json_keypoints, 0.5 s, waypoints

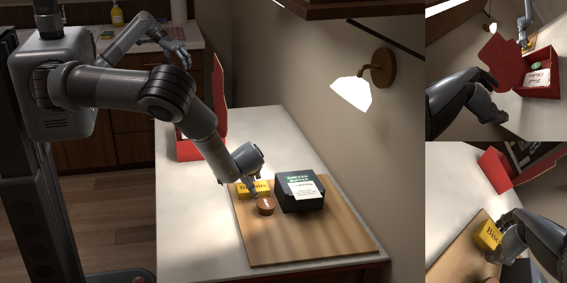R 569 -126 35, 31 5 -95, -1 100 5, 51, tips 17 12 123, 27 80 125, 6 80 124, -13 40 64. L 411 492 235, 31 -14 -94, -62 72 -31, 62, tips 17 -8 124, 27 -86 125, 6 -86 125, -13 -40 67. Base. Camera 312 -1103 770, 12 86 -49, 99 -16 -3
{"right": {"points": [532.1, -132.9, 149.3, 568.9, -161.8, 33.2, 568.5, -91.1, 37.1], "thumb": [17.1, 12.4, 123.5], "index": [26.5, 79.7, 124.5], "middle": [5.6, 79.6, 124.3], "ring": [-13.2, 40.2, 64.3]}, "left": {"points": [374.4, 508.8, 347.9, 385.8, 521.5, 222.3, 436.6, 462.5, 247.6], "thumb": [17.0, -7.8, 124.0], "index": [27.1, -86.2, 124.7], "middle": [5.6, -86.1, 124.6], "ring": [-13.1, -40.3, 66.5]}, "base": [0.0, 0.0, 0.000]}

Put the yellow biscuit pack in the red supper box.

{"right": {"points": [532.2, -132.7, 157.1, 568.9, -153.4, 41.6, 568.6, -99.0, 44.5], "thumb": [17.8, 23.4, 122.4], "index": [25.6, 72.7, 124.3], "middle": [5.6, 72.6, 123.3], "ring": [-13.2, 40.2, 59.2]}, "left": {"points": [374.3, 508.9, 347.9, 385.6, 521.6, 222.3, 436.6, 462.4, 247.7], "thumb": [17.1, -7.6, 124.0], "index": [26.8, -86.5, 124.7], "middle": [5.6, -86.5, 125.1], "ring": [-13.1, -40.3, 66.6]}, "base": [-0.1, 0.0, 0.000]}
